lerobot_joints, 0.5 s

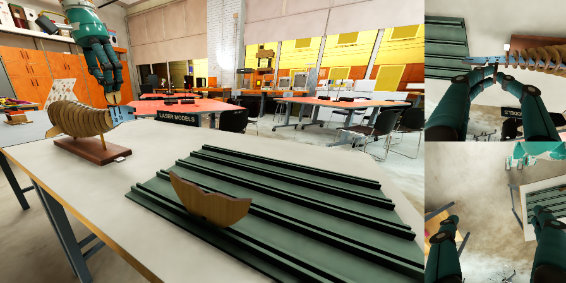R joints 20 147 19 88 -30 109 111, 292 -329 1332, 0 0 -100, 0 100 0, 126, tips 0 -75 146, 12 74 147, -12 74 147. L joints 119 125 -102 110 -75 86 108, 323 530 1060, 15 -4 -99, -19 98 -7, 0, tips 0 8 145, 12 -8 147, -12 -9 146. Torso joints 471. Base. Head 41 20. Camera 178 61 1063, 71 62 -34, 66 -75 0
{"right_j1.pos": 19.7, "right_j2.pos": 146.8, "right_j3.pos": 19.0, "right_j4.pos": 87.6, "right_j5.pos": -30.3, "right_j6.pos": 109.5, "right_j7.pos": 111.0, "right_grip.pos": 100, "right_thumb_x.pos": 0.0, "right_thumb_y.pos": -74.9, "right_thumb_z.pos": 145.6, "right_index_x.pos": 11.5, "right_index_y.pos": 73.6, "right_index_z.pos": 146.7, "right_middle_x.pos": -11.5, "right_middle_y.pos": 73.6, "right_middle_z.pos": 146.7, "left_j1.pos": 119.2, "left_j2.pos": 125.5, "left_j3.pos": -102.0, "left_j4.pos": 109.6, "left_j5.pos": -75.3, "left_j6.pos": 86.2, "left_j7.pos": 108.2, "left_grip.pos": 0, "left_thumb_x.pos": 0.0, "left_thumb_y.pos": 8.2, "left_thumb_z.pos": 144.6, "left_index_x.pos": 11.5, "left_index_y.pos": -8.2, "left_index_z.pos": 146.7, "left_middle_x.pos": -11.5, "left_middle_y.pos": -9.1, "left_middle_z.pos": 145.8, "t1.pos": 471.1, "forward.pos": 0.0, "left.pos": 0.0, "turn_left.pos": 0.0, "pan.pos": 41.2, "tilt.pos": 20.0}

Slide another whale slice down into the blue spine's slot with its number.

{"right_j1.pos": 19.8, "right_j2.pos": 146.8, "right_j3.pos": 19.0, "right_j4.pos": 87.6, "right_j5.pos": -30.3, "right_j6.pos": 109.5, "right_j7.pos": 111.0, "right_grip.pos": 100, "right_thumb_x.pos": 0.0, "right_thumb_y.pos": -74.9, "right_thumb_z.pos": 145.6, "right_index_x.pos": 11.5, "right_index_y.pos": 73.6, "right_index_z.pos": 146.8, "right_middle_x.pos": -11.5, "right_middle_y.pos": 73.6, "right_middle_z.pos": 146.8, "left_j1.pos": 116.6, "left_j2.pos": 126.2, "left_j3.pos": -105.1, "left_j4.pos": 110.7, "left_j5.pos": -75.6, "left_j6.pos": 80.5, "left_j7.pos": 108.3, "left_grip.pos": 0, "left_thumb_x.pos": 0.0, "left_thumb_y.pos": -15.4, "left_thumb_z.pos": 130.9, "left_index_x.pos": 11.5, "left_index_y.pos": 12.1, "left_index_z.pos": 135.7, "left_middle_x.pos": -11.5, "left_middle_y.pos": 9.1, "left_middle_z.pos": 136.4, "t1.pos": 471.0, "forward.pos": 0.0, "left.pos": 0.1, "turn_left.pos": 0.0, "pan.pos": 41.1, "tilt.pos": 20.0}
